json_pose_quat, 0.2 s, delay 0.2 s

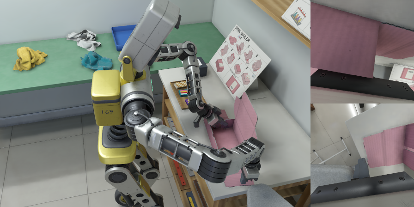R 468 -271 65, 0 0 -100, 0 100 0, 0. L 494 93 39, 77 0 -63, 0 100 -1, 3. Base. Camera 33 -965 1121, 7 75 -66, 100 -9 0
{"right": {"position": [0.468, -0.271, 0.065], "rotation": [0.001, 0.001, 1.000, 0.000], "gripper": 0.000}, "left": {"position": [0.494, 0.093, 0.039], "rotation": [0.429, -0.004, 0.903, -0.002], "gripper": 0.003}, "base": [0.000, 0.000, 0.000]}

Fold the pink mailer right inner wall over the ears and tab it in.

{"right": {"position": [0.469, -0.268, 0.040], "rotation": [0.000, 0.001, 1.000, -0.001], "gripper": 0.003}, "left": {"position": [0.492, 0.096, 0.030], "rotation": [0.421, -0.025, 0.905, -0.053], "gripper": 0.000}}
